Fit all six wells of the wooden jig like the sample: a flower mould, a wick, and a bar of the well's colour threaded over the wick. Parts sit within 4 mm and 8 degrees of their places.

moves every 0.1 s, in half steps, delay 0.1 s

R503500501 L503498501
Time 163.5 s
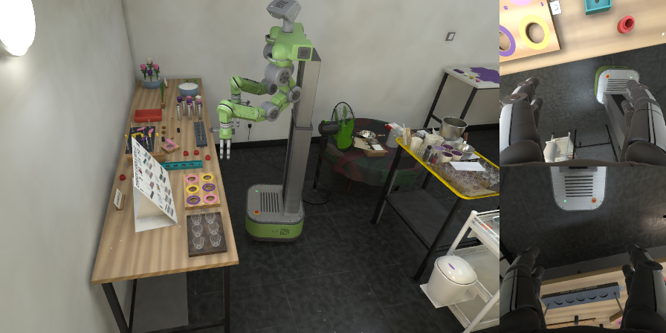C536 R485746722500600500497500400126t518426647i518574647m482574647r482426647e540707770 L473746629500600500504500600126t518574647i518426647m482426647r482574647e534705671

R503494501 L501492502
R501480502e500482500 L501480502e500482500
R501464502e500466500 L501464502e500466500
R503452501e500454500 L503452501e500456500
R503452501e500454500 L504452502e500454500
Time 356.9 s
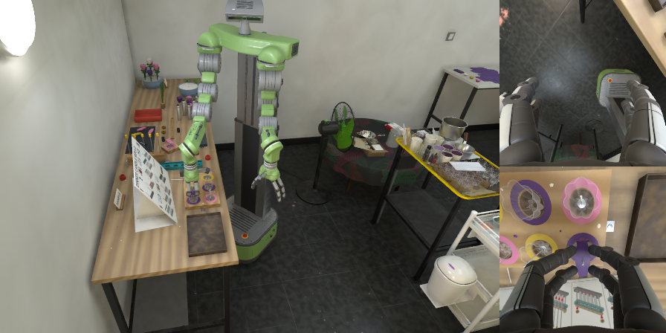C536 R435762555500600500518500402016t518484646i518516647m482516647r482484647e443690632 L527745539500600500420500560126t518574647i518426647m482426647r482574647e528698615

R499504503
Rr500506498
hold
hold
hold
Rt500501500i500498499m500498499r500503499
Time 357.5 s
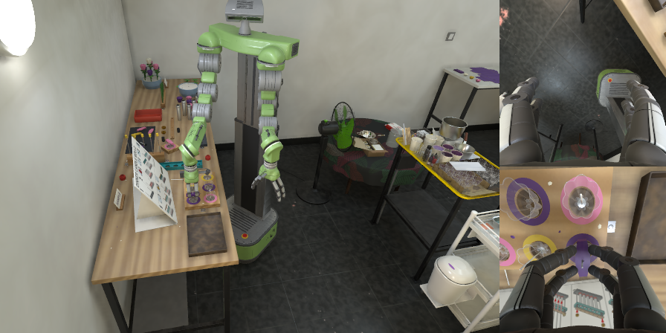C536 R435763555500600500518500402016t518484646i518516647m482516647r482484646e443690631 L527745539500600500420500560126t518574647i518426647m482426647r482574647e528698615

R500496504t500499500i500499500m500499500r500500501
Ri500501500m500501500r500499500
Rt500498500i500502500m500502500r500498500
Rt500498500i500503500m500503500r500498499
Rt500497500i500503500m500503500r500497500
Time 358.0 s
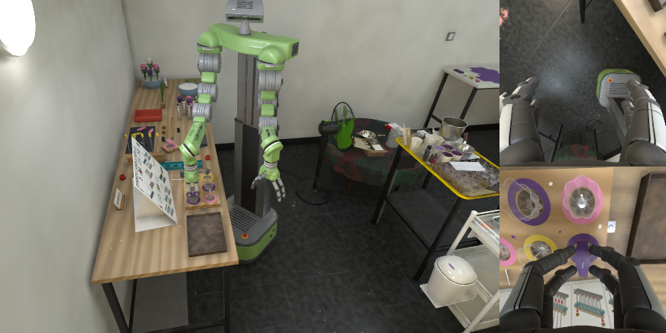C536 R435763555500600500518500402021t518482647i518518647m482518647r482482647e443691632 L527745539500600500420500560126t518574647i518426647m482426647r482574647e528698615

Ri500503500m500503500
Rr500498500
hold
hold
R499486503
R499470503
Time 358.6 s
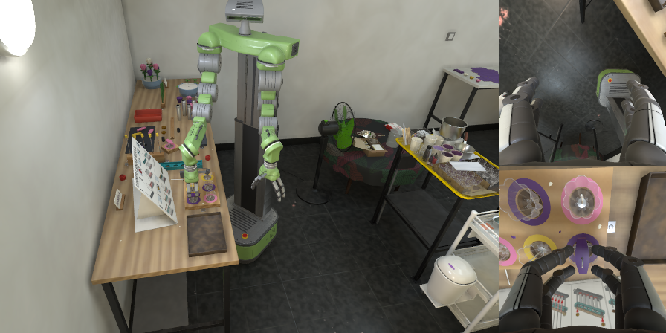C536 R435762555500600500518500402026t518479647i518521647m482521647r482479647e443690632 L527745539500600500420500560126t518574647i518426647m482426647r482574647e528698615

R498452504
R493440508e498490504
R477432513500506500500
R457432522500510500500
R438432529500514500500
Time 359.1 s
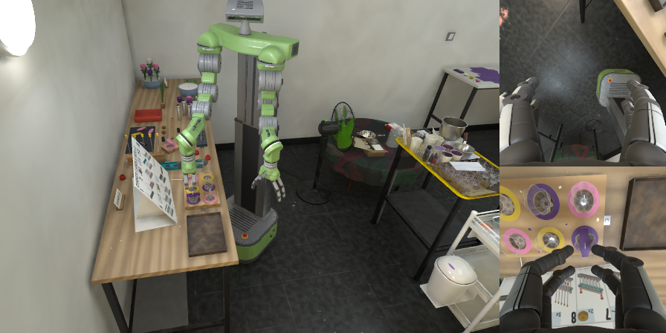C536 R430746557500600499514499401026t518479647i518521647m482521647r482479647e441687634 L527745539500600500420500560126t518574647i518426647m482426647r482574647e528698615

R424436536502518499500
R420438541502520499500
R419438544501520502500
R421436547501520502500
R422436549502520499500
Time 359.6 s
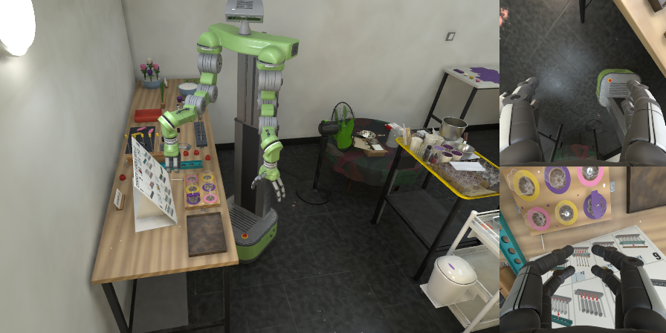C536 R409729567500600499497499400026t518479647i518521647m482521647r482479647e432681640 L527745539500600500420500560126t518574647i518426647m482426647r482574647e528698615

R423438551502520499500
R424436553501520502500
R427438553501520502500
R428438555502520499500e467464519
R428438560502522499500
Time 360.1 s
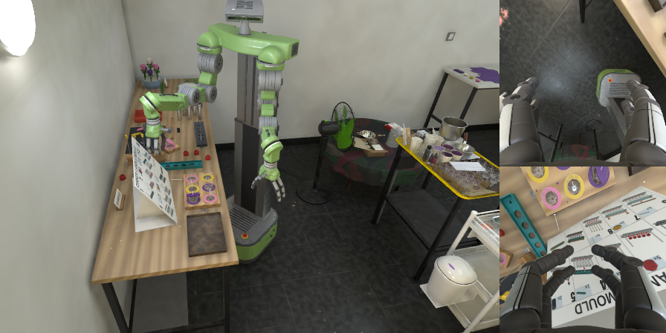C536 R389712580500600500478500402026t518479647i518521647m482521647r482479647e423671647 L527745539500600500420500560126t518574647i518426647m482426647r482574647e528698615

R430442563500522500500
R430448567500522500500
R428456571501524502500
R428470576503526501500e468484530
R429484582502526499500e468500530
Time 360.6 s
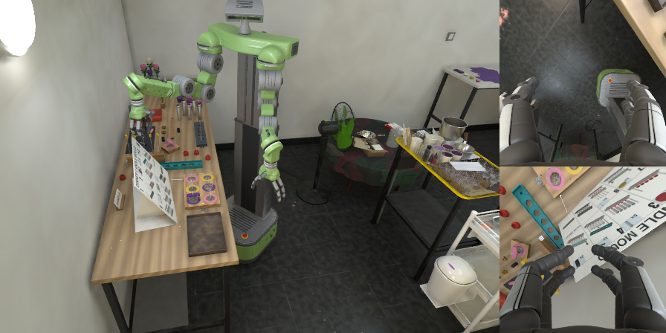C536 R369700598500600500457500410026t518479647i518521647m482521647r482479647e415663655 L527745539500600500420500560126t518574647i518426647m482426647r482574647e528698615

R430494586500526500500
R432500587501526502500
R439510590501526502500
R443520590500526500500
R449532589500526500500
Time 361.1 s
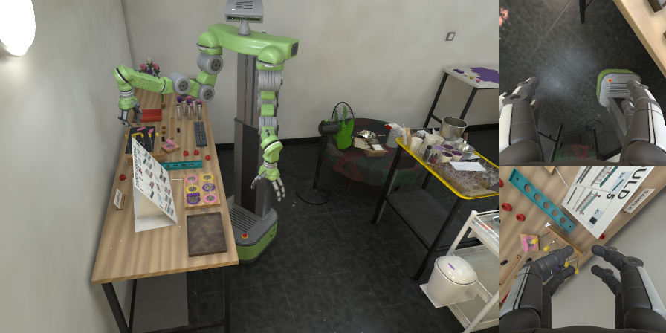C536 R351702621500600499436500423026t518479647i518521647m482521647r482479647e409665666 L527745539500600500420500560126t518574647i518426647m482426647r482574647e528699615

R454540589503524501500
R458546588503524501500
R462548591500524500500
R465548592500524500500
R468548594501524502500
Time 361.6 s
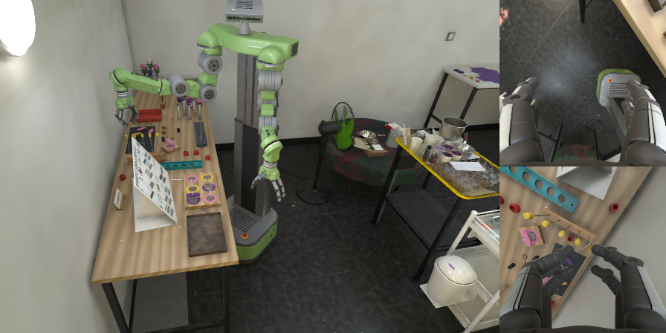C536 R339714645501600500420500440026t518479647i518521647m482521647r482479647e406674677 L526745539500600500420500560126t518574647i518426647m482426647r482574647e528699615

R474548595501524502500
R478548595501524502500
R481548596501526502500
R486548596500526500500
R491546597500524500500
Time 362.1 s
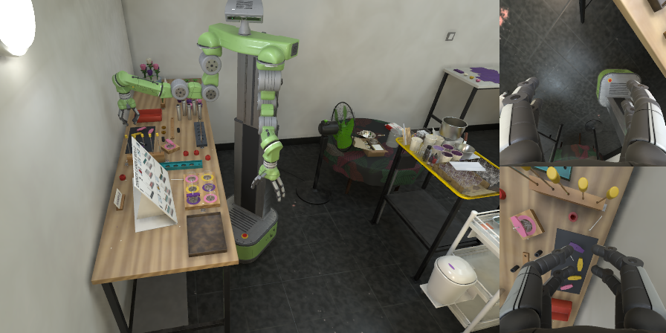C536 R333727671500600500408500460026t518479647i518521647m482521647r482479647e406683687 L526745539500600500420500560126t518574647i518426647m482426647r482574647e528699615

R494546598501524502500
R500548597501526502500
R504546597501526502500
R509548596502524499500
R512546597502524499500
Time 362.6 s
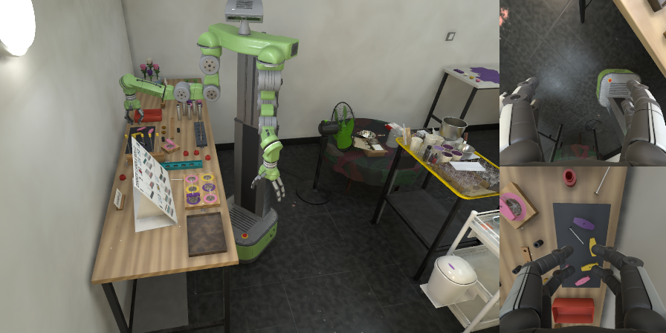C536 R332741697500600500402500482026t518479647i518521647m482521647r482479647e408690697 L526745539500600500420500560126t518574647i518426647m482426647r482574647e528699615

R518548596501526502500
R522548596501526502500
R526544589501524502500
R528542581501522502500
R527542567502518499500
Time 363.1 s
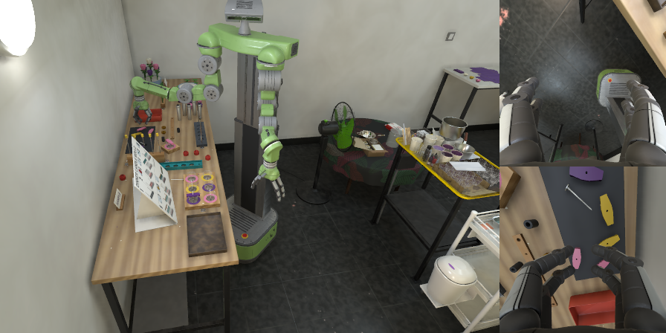C536 R337754721500600500400500505026t518479647i518521647m482521647r482479647e413697705 L526745539500600500420500560126t518574647i518426647m482426647r482574647e528699615

R523542552502514499500
R514542533501510502500
R509542516501506502500
R506532506
R504522502
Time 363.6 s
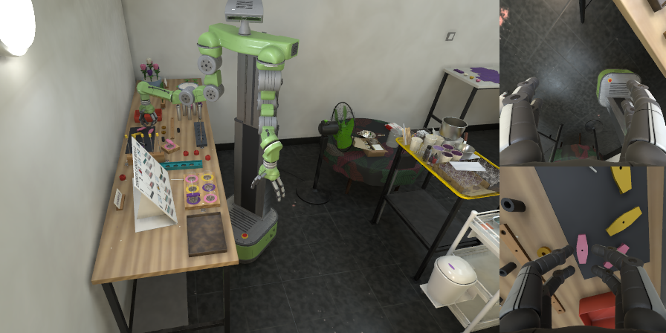C536 R341765729500600500401500513026t518479647i518521647m482521647r482479647e414701707 L526745539500600500420500560126t518574647i518426647m482426647r482574647e528699615

R504510502
hold
R501498502
hold
R502500499
R503508501
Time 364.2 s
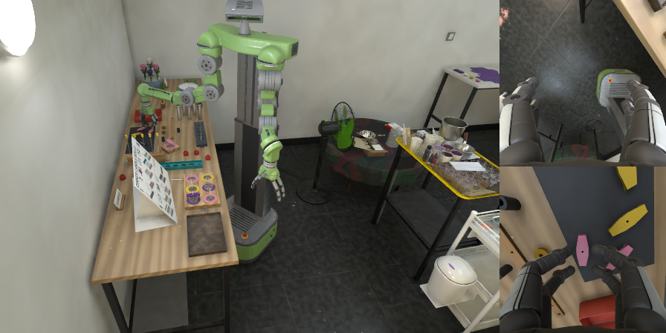C536 R341766730500600500401500513026t518479647i518521647m482521647r482479647e415702707 L526745539500600500420500560126t518574647i518426647m482426647r482574647e528699615

R502518503
R503528505
R502532503
R501526502
R501518502
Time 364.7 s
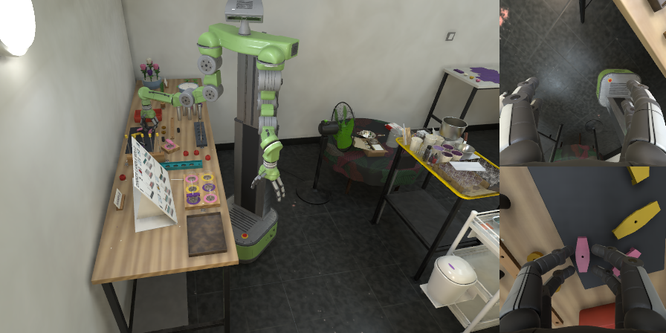C536 R341773730500600500401500513026t518479647i518521647m482521647r482479647e414704708 L526745539500600500420500560126t518574647i518426647m482426647r482574647e528699615

R503510501
R503502501500502500500
hold
hold
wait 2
R502498499
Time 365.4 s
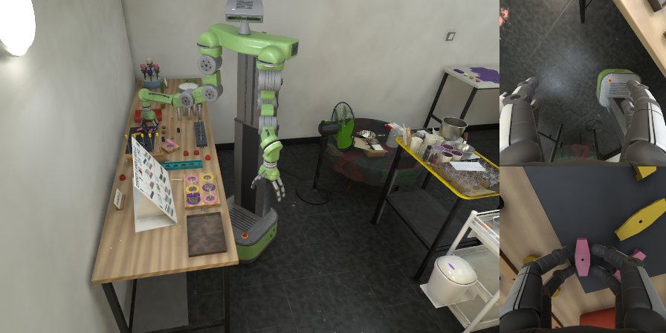C536 R341775730500600500401500514026t518479647i518521647m482521647r482479647e414704708 L526745539500600500420500560126t518574647i518426647m482426647r482574647e528699615

R503498498
hold
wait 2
Rt500505500i500494500m500495500r500505500
hold
Rt500505500m500495500r500505500
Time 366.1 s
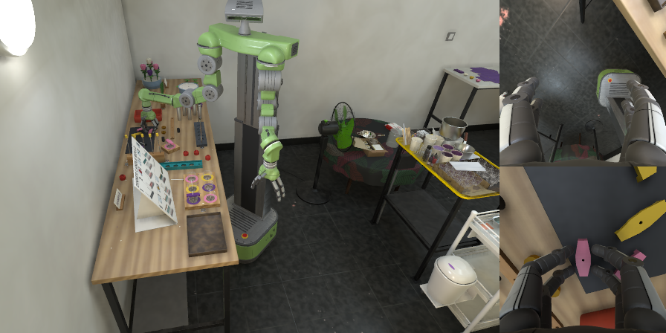C536 R341775730500600500401500514021t518482647i518519647m482519647r482481647e414704707 L526745539500600500420500560126t518574647i518426647m482426647r482574647e528699615

Ri500494500m500494500r500505500
Ri500497499m500498499r500502499
Rt500504498i500493497m500494498r500505498
Ri500494497
Rm500495498
hold
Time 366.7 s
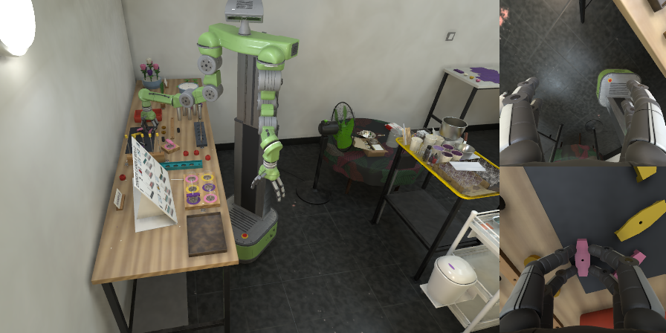C536 R341775730500600500401500514016t518484646i518516647m482516647r482484646e414704707 L526745539500600500420500560126t518574647i518426647m482426647r482574647e528699615

hold
R503486501
R502470499
R500454500
R502440499
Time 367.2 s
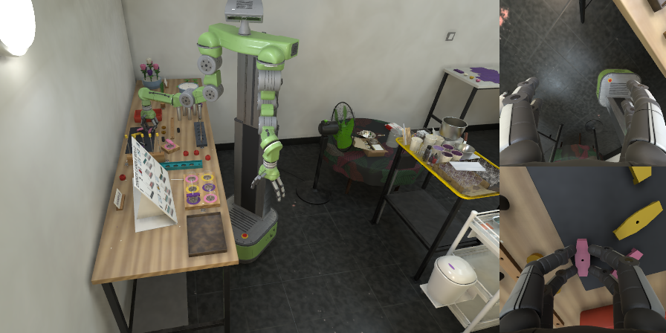C536 R341771730500600500401500514016t518484646i518516647m482516646r482484646e415703707 L526745539500600500420500560126t518574647i518426647m482426647r482574647e528699615

R500430491500496500500
R496428477500492500500
R491436452500488500500
R487446429499482498500
R485450414499478498500
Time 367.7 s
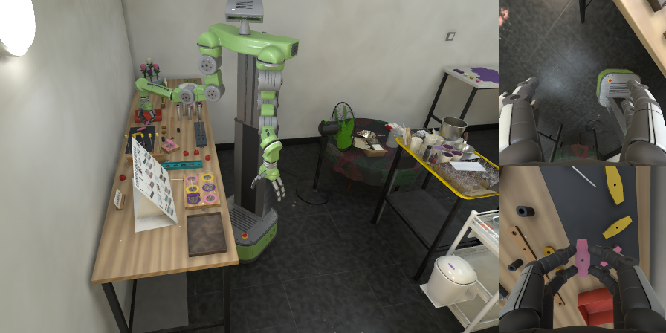C536 R339753722499600501400499507016t518484646i518516647m482516646r482484646e414696704 L526745539500600500420500560126t518574647i518426647m482426647r482574647e528699615

R486450407499476498500
R491450404497476499500
R494450404498476501500
R498450404498476501500
R500450403499476498500
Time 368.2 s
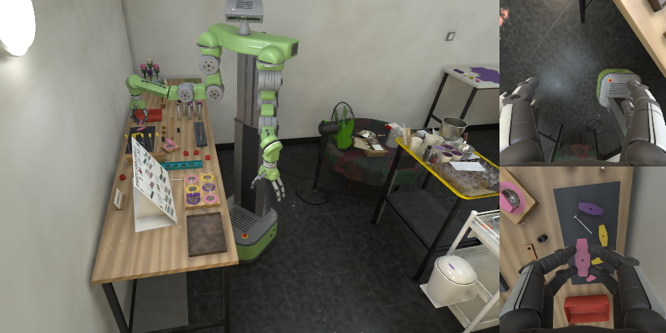C536 R336740696500600501401500485016t518484646i518516647m482516646r482484646e413689696 L526745539500600500420500560126t518574647i518426647m482426647r482574647e528699615

R503450404499476498500
R506450405498476501500
R510450404498476501500
R513450405499476498500
R517450405499476498500
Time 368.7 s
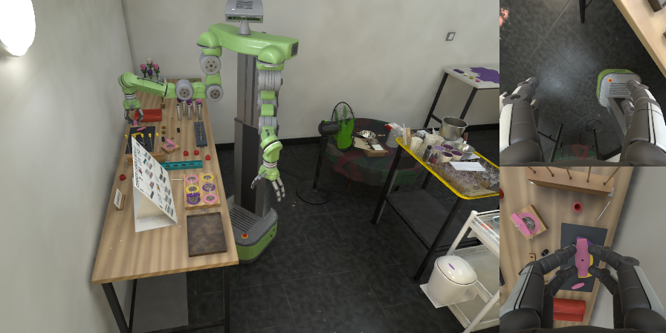C536 R338727670499600501407500463016t518484646i518516647m482516646r482484646e411681686 L526745539500600500420500560126t518574647i518426647m482426647r482574647e528699615

R520450406498476501500
R525450407498476501500
R526450409499476498500
R531450409499476498500
R535450411498478501500
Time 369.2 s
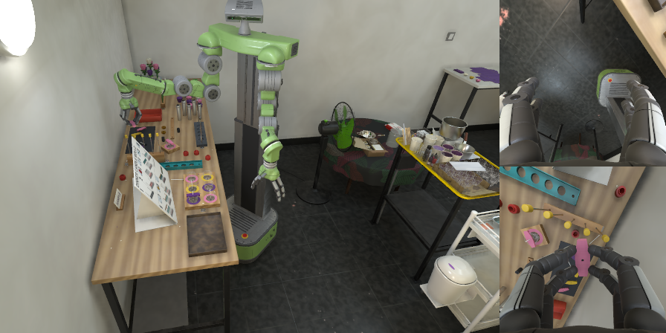C536 R344714644500600501418500443016t518484646i518516647m482516646r482484646e411671676 L526745539500600500420500560126t518574647i518426647m482426647r482574647e528699615

R539450411498478501500
R543450413499476498500
R547456413499476498500
R552466413500476500500
R558478412498476501500
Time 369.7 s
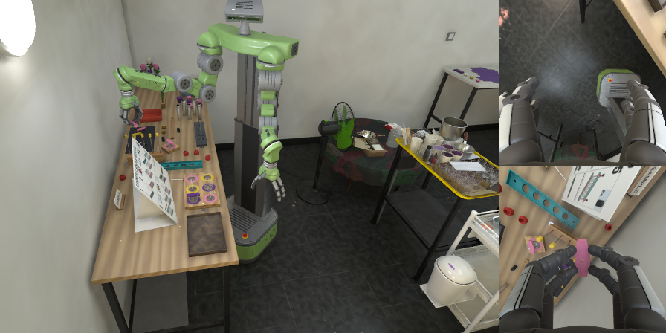C536 R355701620500600501432500426016t518484646i518516647m482516646r482484646e413661665 L526745539500600500420500560126t518574647i518426647m482426647r482574647e528699615

R563490413497476499500
R566504418499476498500
R568516422499476498500
R570528425497478499500
R570536430498478501500
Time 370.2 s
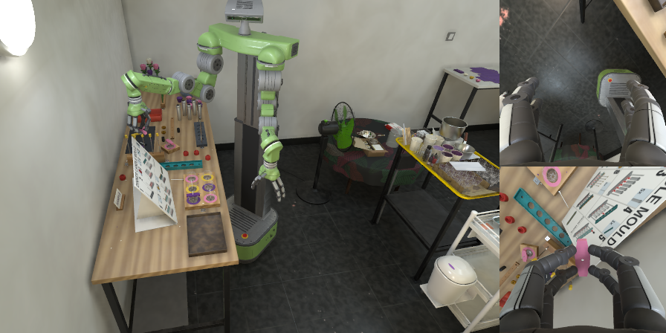C536 R373702597500600501451500413016t518484646i518516647m482516646r482484646e419661655 L527745539500600500420500560126t518574647i518426647m482426647r482574647e528699615

R572544436500478500500
R575548441499478498500
R578548444497478499500i500496499r500505498
R579548448498480501500
R581548452498480501500
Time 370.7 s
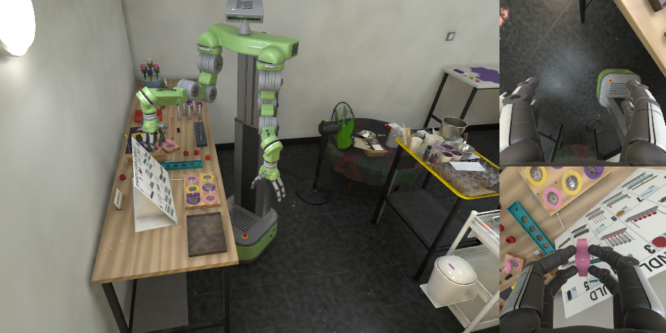C536 R393715579500600501469500405016t518484646i518516647m482516646r482484646e427669647 L527745539500600500420500560126t518574647i518426647m482426647r482574647e528699615

R584548454499480498500
R586548458499480498500
R586548460497480499500
R586548465498480501500
R589548470500478500500
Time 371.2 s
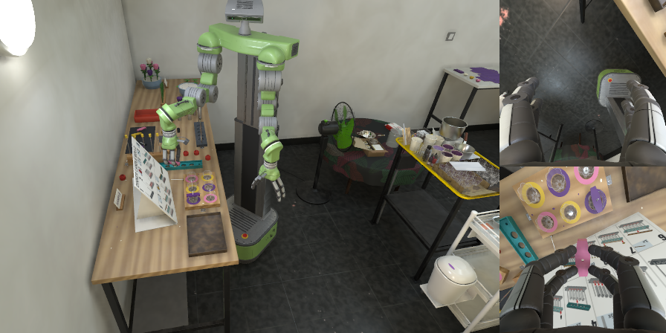C536 R416728567500600500488500401016t518484646i518516647m482516647r482484646e436675641 L527745539500600500420500560126t518574647i518426647m482426647r482574647e528699615

R593548473499478498500
R593548477497480499500
R589544482497482499500
R583540487499482498500
R573536491499484498500
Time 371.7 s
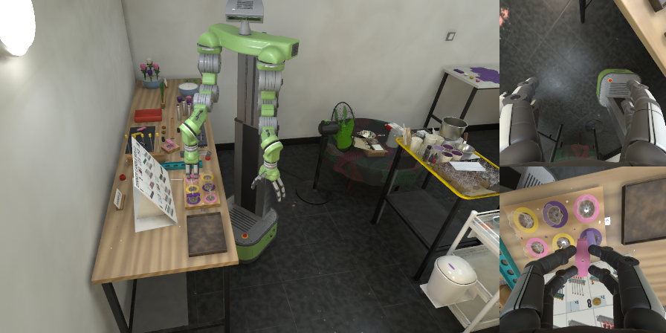C536 R441741560499600500506500400016t518484646i518516647m482516647r482484646e447680637 L527745539500600500420500560126t518574647i518426647m482426647r482574647e528699615

R563534494497488499500
R549530497497490499500
R537528500500492500500
R523524501500496500500
R515518503499498498500
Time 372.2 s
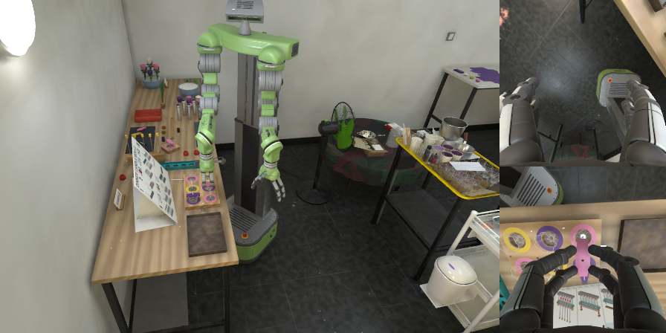C536 R455750558499600500517501401016t518484646i518516647m482516647r482484646e452683635 L527745539500600500420500560126t518574647i518426647m482426647r482574647e528699615

R506508503
hold
hold
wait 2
R498498504
R497498506
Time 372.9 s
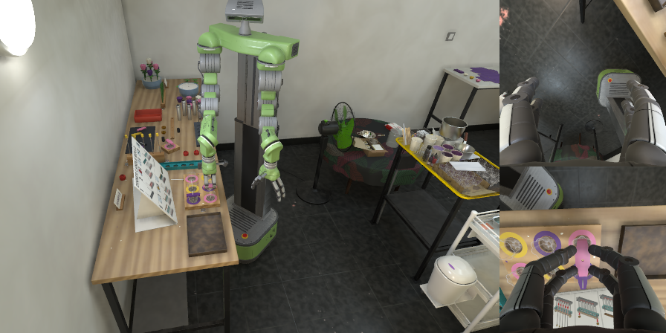C536 R456752558500600500517500401016t518484646i518516647m482516647r482484646e452684636 L527745539500600500420500560126t518574647i518426647m482426647r482574647e528699615

hold
hold
hold
R499508503
R502516503500498500500
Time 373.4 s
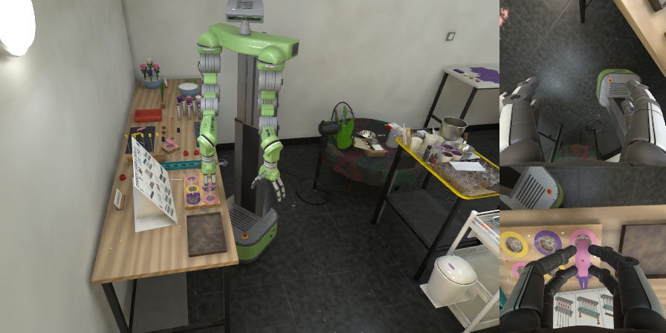C536 R456753559500600500517500401016t518484646i518516647m482516647r482484646e452684636 L527745539500600500420500560126t518574647i518426647m482426647r482574647e528699615

R500524504
R499528503
R499530503
R499526503
R499522503
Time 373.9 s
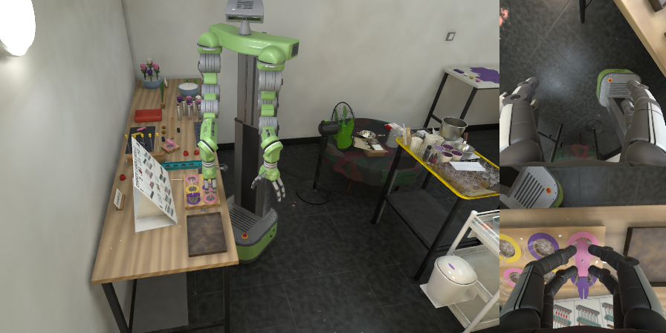C536 R456760559500600500518500402016t518484646i518516647m482516647r482484646e452687635 L527745539500600500420500560126t518574647i518426647m482426647r482574647e528699615

R499516503
hold
R500502504
hold
hold
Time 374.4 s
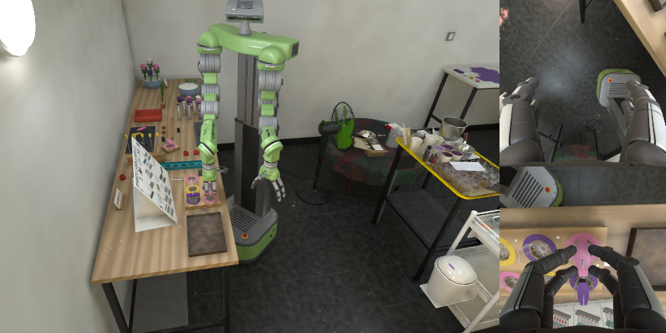C536 R456763559500600500518500402016t518484646i518516647m482516647r482484646e452688635 L527745539500600500420500560126t518574647i518426647m482426647r482574647e528699615

hold
Rt500502499i500497499m500498499r500502499
R499496503t500499500i500499500m500499500r500501500
Ri500501500m500501500r500499500
Rt500498500i500502500m500502500r500498500
Rt500498500i500503500m500503500r500498500
Rt500497500i500503500m500503500r500497500
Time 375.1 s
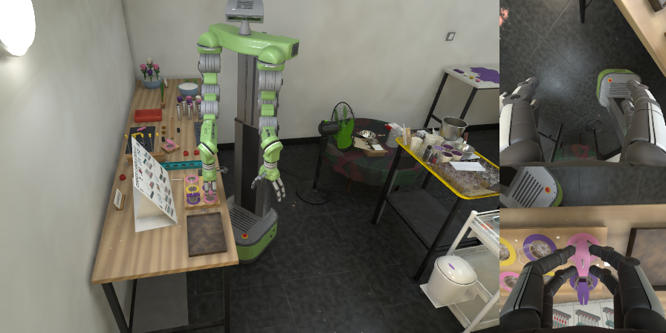C536 R456763559500600500518500402021t518482646i518518647m482518647r482482646e452688635 L527745539500600500420500560126t518574647i518426647m482426647r482574647e528699615

Ri500503500
hold
Rm500501500r500499500
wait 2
R499484503t500505500i500494500m500495500r500505500
R499468503
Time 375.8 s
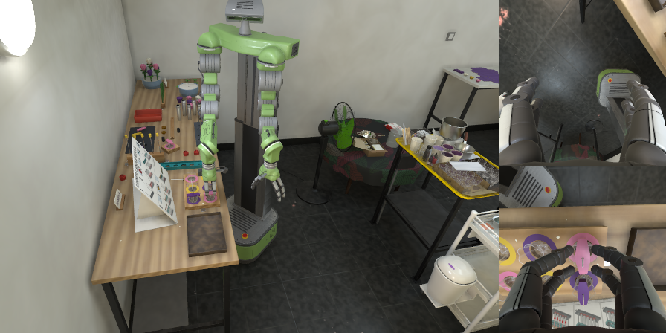C536 R456762559500600500518500402024t518480646i518520647m482520647r482480646e452688635 L527745539500600500420500560126t518574647i518426647m482426647r482574647e528699615

R498452504500502500500t500505500m500495500
R493440504500504500500t500503499i500494498m500494498r500505499
R478438506500512500500t500508497i500487495m500487495r500512496
R461442508500520500500t500500501i500501500m500499500r500501500
R446450510500528500500t500498501i500504501m500503501
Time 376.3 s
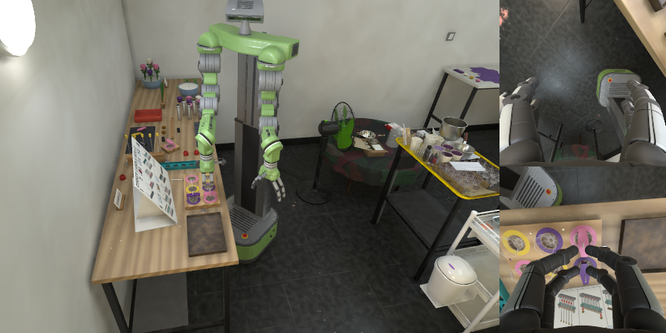C536 R452747559500600500509500400004t518489645i518508644m482509644r482491644e450682637 L527745539500600500420500560126t518574647i518426647m482426647r482574647e528699615

R438458512501532502500r500494502
R435462514502534499500i500503501
R435460516500534500500
R436462518500534500500
R439462519500534500500
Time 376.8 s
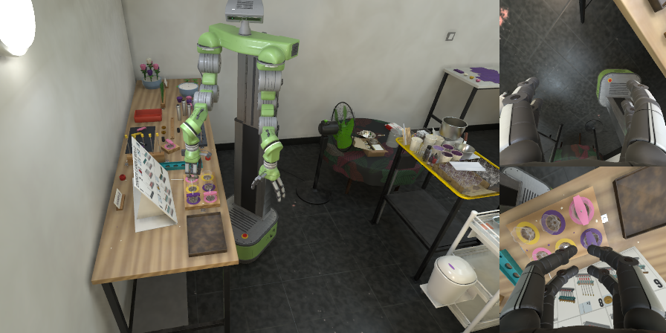C536 R434737562500600499478500402014t518485646i518515647m482515646r482485646e443676640 L527745539500600500420500560126t518574647i518426647m482426647r482574647e528699615

R438462521501534502500
R438462521501534502500
R439464523500534500500
R439462526500534500500
R440464528502534499500
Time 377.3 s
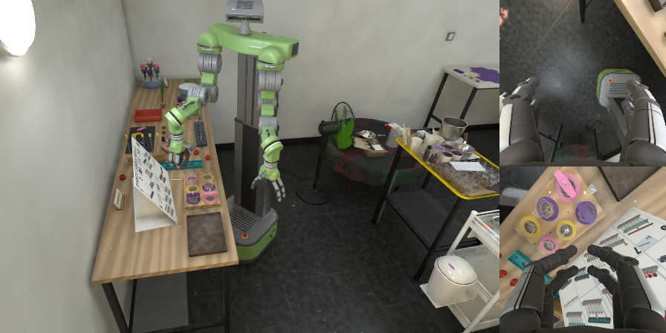C536 R418727567500600500448500414014t518485646i518515647m482515646r482485646e436670643 L527745539500600500420500560126t518574647i518426647m482426647r482574647e528699615

R442462528500534500500
R443462530501534502500
R443462533501534502500
R444464532500534500500
R445464533500534500500
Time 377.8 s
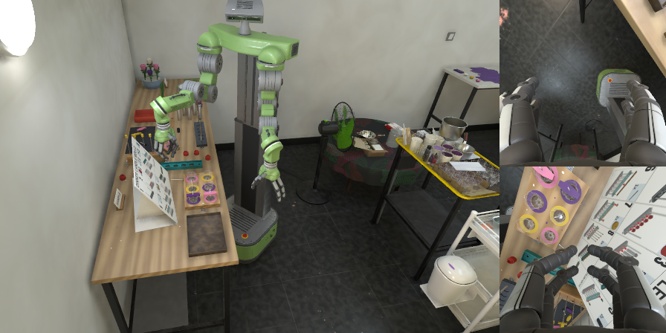C536 R402717574500600500424500435014t518485646i518515647m482515646r482485646e430665646 L527745539500600500420500560126t518574647i518426647m482426647r482574647e528699615

R446464535500534500500
R447464537500536500500
R447464537500534500500
R448466539500534500500
R451468539501534502500
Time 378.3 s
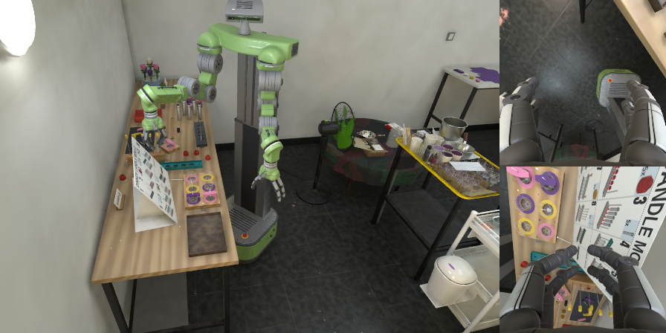C536 R388708583500600499407500463014t518485646i518515647m482515646r482485646e424662650 L527745539500600500420500560126t518574647i518426647m482426647r482574647e528699615

R452474541503534501500
R455478542502534499500
R456480544500534500500
R456482544500534500500
R457484545500534500500
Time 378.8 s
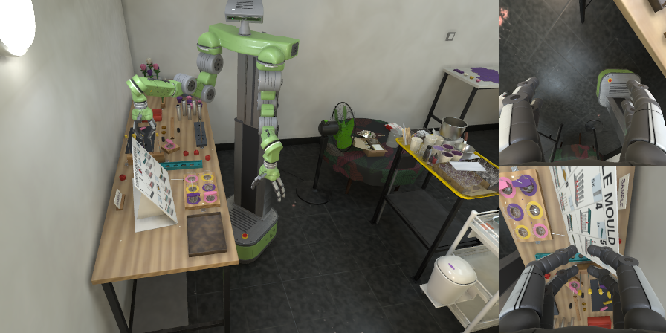C536 R375702594500600500400500494014t518485646i518515647m482515646r482485646e419660654 L527745539500600500420500560126t518574647i518426647m482426647r482574647e528699615

R458488547500534500500
R461490548500534500500
R461492548501534502500
R463494549501534502500
R464496550500534500500
